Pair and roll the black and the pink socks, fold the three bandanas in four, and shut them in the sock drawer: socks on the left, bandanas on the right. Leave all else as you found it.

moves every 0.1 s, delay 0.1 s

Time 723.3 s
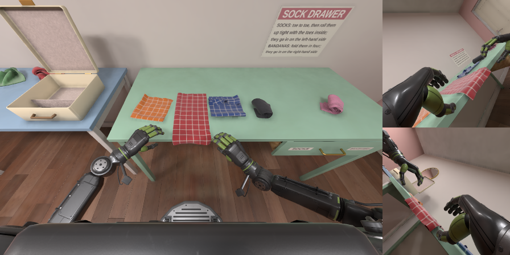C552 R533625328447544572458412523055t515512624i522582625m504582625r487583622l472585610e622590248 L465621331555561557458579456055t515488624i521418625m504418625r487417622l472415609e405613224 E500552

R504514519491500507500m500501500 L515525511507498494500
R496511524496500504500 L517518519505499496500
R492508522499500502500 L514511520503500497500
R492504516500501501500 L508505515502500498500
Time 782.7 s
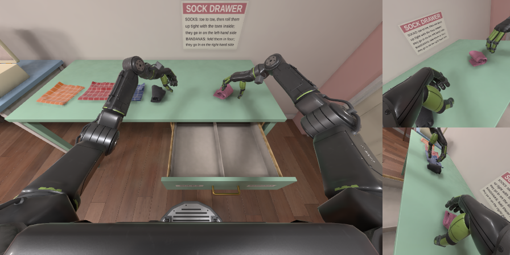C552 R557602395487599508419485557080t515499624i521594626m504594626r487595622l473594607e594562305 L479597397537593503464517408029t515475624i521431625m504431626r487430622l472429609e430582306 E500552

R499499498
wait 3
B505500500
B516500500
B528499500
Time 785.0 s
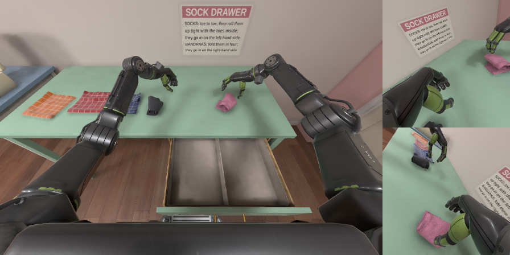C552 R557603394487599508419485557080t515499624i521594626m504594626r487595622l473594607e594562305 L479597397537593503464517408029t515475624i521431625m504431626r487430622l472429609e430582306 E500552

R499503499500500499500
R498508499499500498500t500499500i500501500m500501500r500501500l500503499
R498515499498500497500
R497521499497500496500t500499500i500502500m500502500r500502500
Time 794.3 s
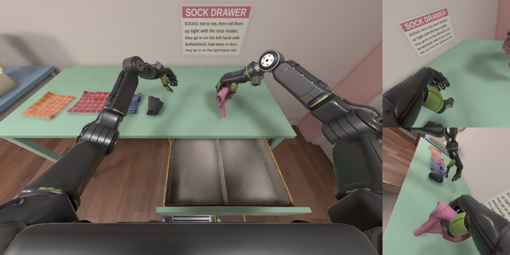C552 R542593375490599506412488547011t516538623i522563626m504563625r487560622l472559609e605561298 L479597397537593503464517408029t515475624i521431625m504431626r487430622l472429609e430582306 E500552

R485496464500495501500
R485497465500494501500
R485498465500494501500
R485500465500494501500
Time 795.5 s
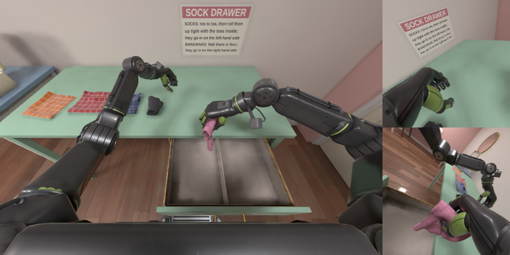C552 R521597328487599503403486522010t518538623i522564626m504563625r487559622l472559609e615564287 L479597398537593503464517408029t515475624i521431625m504431626r487430622l472429609e430582306 E500552

R486517471499494500500
R488525478499495499500
R491531485500496498500
R493534490500497498500
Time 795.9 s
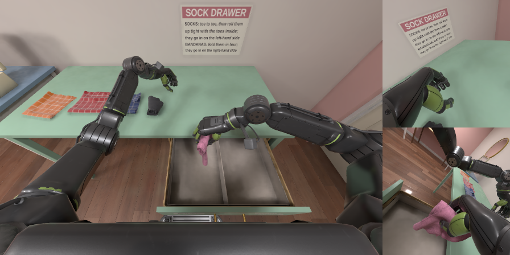C552 R515605316487599502402487514010t519538623i522564626m504562625r487559622l472559609e614568287 L479597398537593503464517408029t515475624i521431625m504431626r487430622l472429609e430582307 E500552

R495535494500498498500r500497500
R496536496500498497500l500499500
R497537497500498497500e493513501
R497536498500499498500e493512500
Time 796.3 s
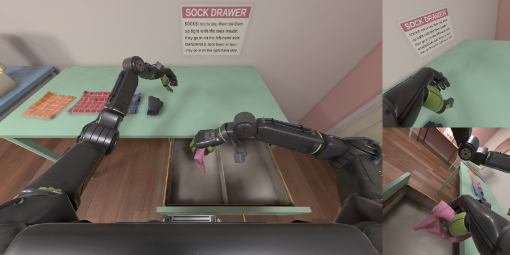C552 R513621313491600501401491510010t519538623i522564626m504562625r487559623l472559609e611576287 L479597398537593503464517408029t515475624i521431625m504431626r487430622l472429609e430582306 E500552

R499534499500500498500
R500527499
R500518499500500499500
R500507499
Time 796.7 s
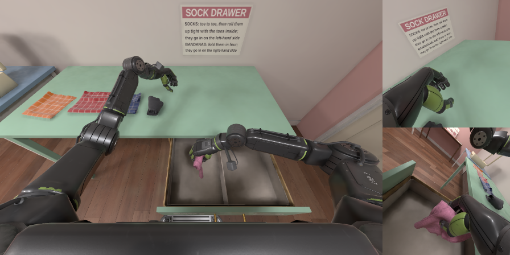C552 R512636313493600500401493509010t519538623i522564626m504562625r487558623l472558610e609581286 L479597398537593503464517408029t515475624i521431625m504431626r487430622l472429609e430582306 E500552

R500501499
hold
hold
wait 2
R500499501
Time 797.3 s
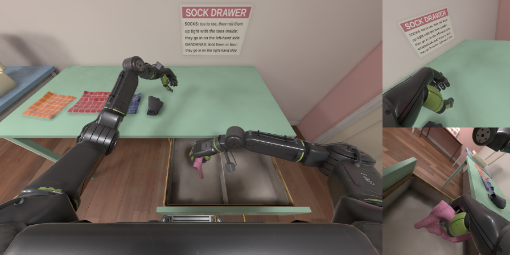C552 R512638313494600500401494509010t519538623i522563626m504562625r487558623l472558610e608582286 L479597398537593503464517408029t515475624i521431625m504431626r487430622l472429609e430582306 E500552

hold
hold
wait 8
R500500499501500499500
R500502499
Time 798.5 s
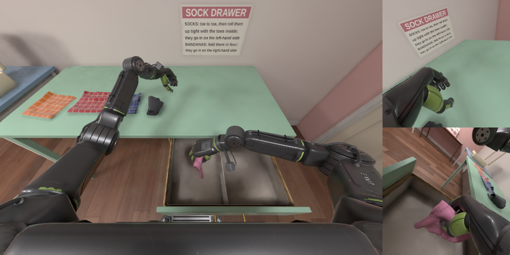C552 R512638314494600500401494509010t519538623i522563626m504562625r487558623l472558610e608582286 L479597398537593503464517408029t515475624i521431625m504431626r487430622l472429609e430582306 E500552

R499504499
R499505499
R500505499
R500505500500500499500
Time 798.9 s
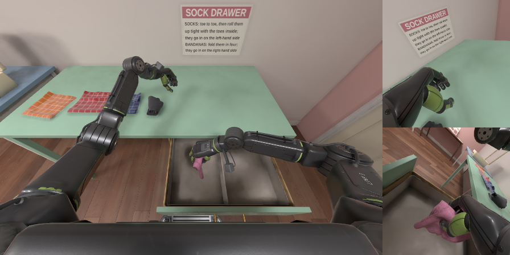C552 R512640314495600501401495509010t519538623i522563626m504562625r487558623l472558610e608583286 L479597398537593503464517408029t515475624i521431625m504431626r487430622l472429609e430582306 E500552

R500504500
R499504499
R499505499
R500505499500500499500
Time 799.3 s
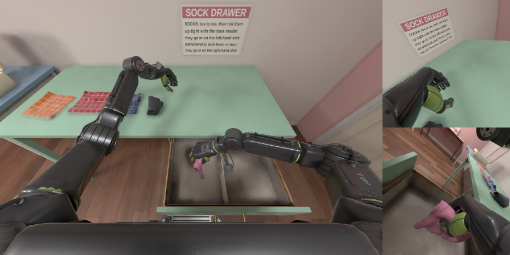C552 R512643314496600501401496509010t519538623i522563626m504562625r487558623l472558610e607584286 L479597398537593503464517408029t515475624i521431625m504431626r487430622l472429609e430582306 E500552

R501504499
R501504499
R502504499500500499500
R502504499
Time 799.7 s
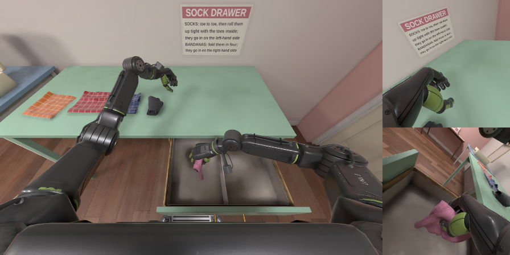C552 R513645314497600500400497509010t519538623i522563626m504562625r487558623l472558610e607585286 L479597398537593503464517408029t515475624i521431625m504431626r487430622l472429609e430582306 E500552

R501504499501500499500
R501504499501500498500
R502504500500500498500
R503504500
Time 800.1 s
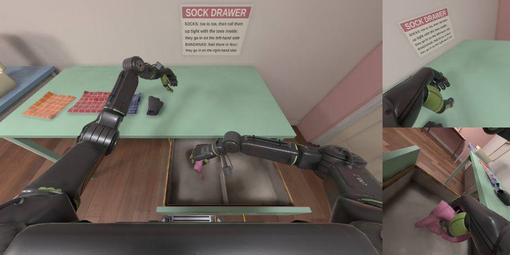C552 R513647314499600501400499509010t519538623i522563626m504562625r487558623l472558610e606585285 L479597398537593503464517408029t515475624i521431625m504431626r487430622l472429609e430582306 E500552

R503503499500500498500
R504503499
R503503500500499498500
R503504500500500498500
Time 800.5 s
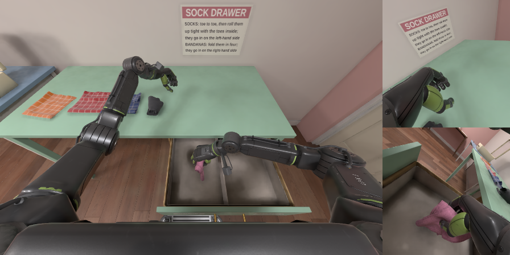C552 R515649314501600501400501509010t519538623i522563626m504562625r487558623l472558610e606585285 L479597398537593503464517408029t515475624i521431625m504431626r487430622l472429609e430582306 E500552

R503503499500500498500
R504503499500500498500
R504503500500500498500
R503503500500500498500
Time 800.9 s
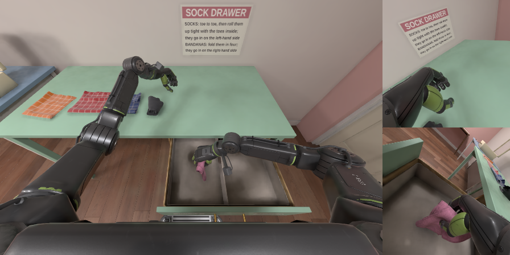C552 R517651314504600500401504509010t519538623i522563626m504562625r487558623l472558610e606585285 L479597398537593503464517408029t515475624i521431625m504431626r487430622l472429609e430582306 E500552

R503503499500500498500
R503503499500500498500t501529486
R503503499500500498500
R503503500500500498500
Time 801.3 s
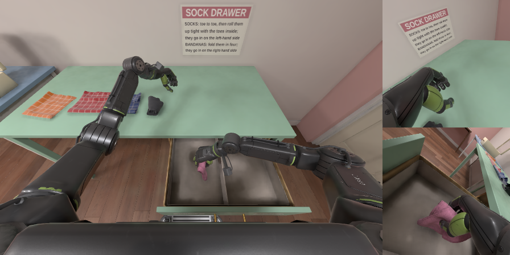C552 R518653314507600500401507509010t519537623i522563626m504562625r487558623l472558610e606586285 L479597398537593503464517408029t515475624i521431625m504431626r487430622l472429609e430582306 E500552

R503504500500500498500m501491497
R503504499500500497500
R503503499
R503503500500500498500i498479492r500497499
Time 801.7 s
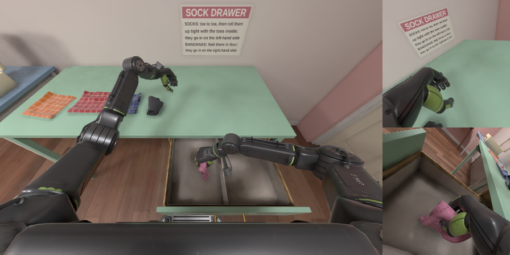C552 R520655314510599500401510510010t519537623i522563626m504562625r487558623l472558610e606586285 L479597398537593503464517408029t515475624i521431625m504431626r487430622l472429609e430582306 E500552

R503503499499500497500m500491496l500499500
R503503499499499497500
R502503500500500497500
R503504500500500497500
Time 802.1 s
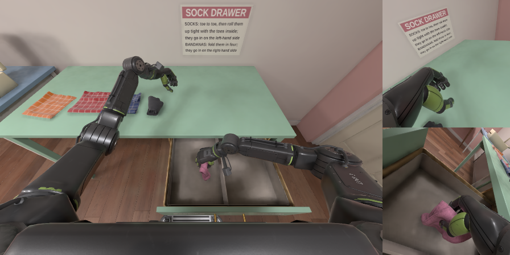C552 R522657314514599499401514509010t519537623i520563626m504561625r487557622l472558610e605586286 L479597398537593503464517408029t515475624i521431625m504431626r487430622l472429609e430582306 E500552

R503504499500500497500
R503503499500500497500
R503503500500500497500
R503503500500500497500
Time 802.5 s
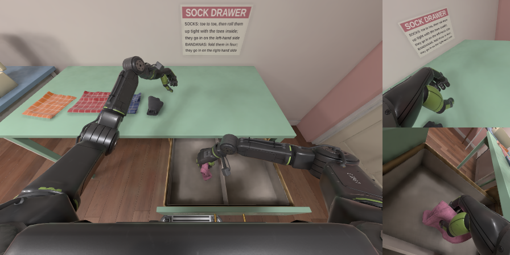C552 R523659314518598499402518509010t519537623i520563626m504561625r487557622l472557610e604586287 L479597398537593503464517408029t515475624i521431625m504431626r487430622l472429609e430582306 E500552

R503503500500500497500
R503504500500500497500
R502504499500500497500
R502503499500500497500
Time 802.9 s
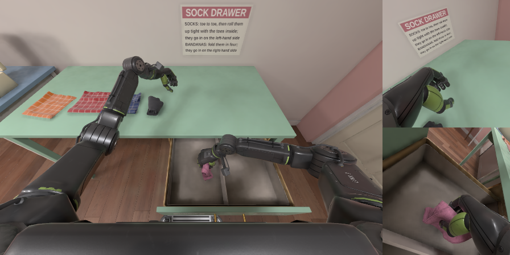C552 R525660315522598499403522509010t519537623i520563626m504561625r487557622l472557610e603587287 L479597398537593503464517408029t515475624i521431625m504431626r487430622l472429609e430582306 E500552

R503503499500500497500
R503502500500500497500
R501501500
hold
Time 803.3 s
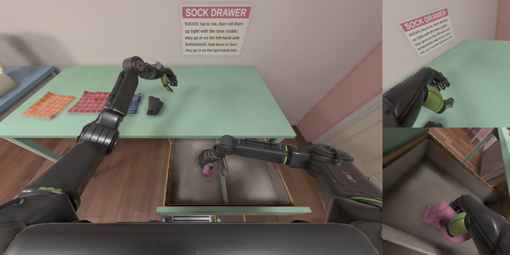C552 R526662315526596498404526509010t519537623i520563626m504561625r487557622l472557610e602587288 L479597398537593503464517408029t515475624i521431625m504431626r487430622l472429609e430582306 E500552

hold
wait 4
R499500499500500498500
R498501499500500496500
R497502499499500493500
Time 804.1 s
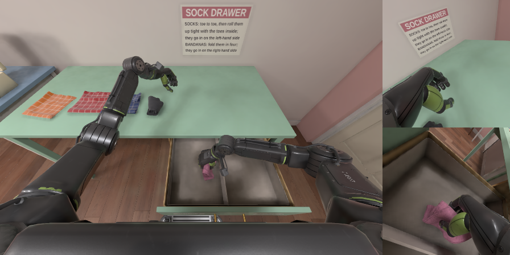C552 R526663315527596498404528509010t519537623i520563626m504561625r487557622l472557610e602587288 L479597398537593503464517408029t515475624i521431625m504431626r487430622l472429609e430582306 E500552

R496503499499500490500
R495503499499500489500
R495504499499500489500
R495503499499500489500
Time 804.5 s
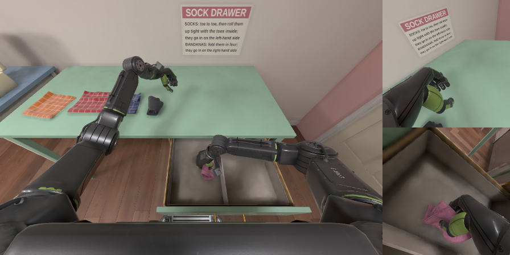C552 R525664315538593497408538508010t519537623i520562625m504561624r487557622l472557610e595589292 L479597398537593503464517408029t515475624i521431625m504431626r487430622l472429609e430582306 E500552

R494503498499500489500e477500513
R494503499499500490500t501531485
R494502499500500491500
R494502499500500491500
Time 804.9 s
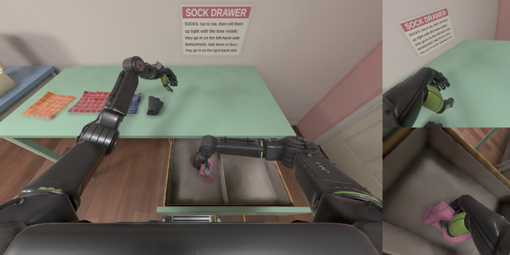C552 R523666315554584495416554507010t519536624i520562625m504560624r487557622l472557610e586589297 L479597398537593503464517408029t515475624i521431625m504431626r487430622l472429609e430582306 E500552

R493502499499500491500
R493502499499500492500
R494502499500500492500
R494502500500500491500
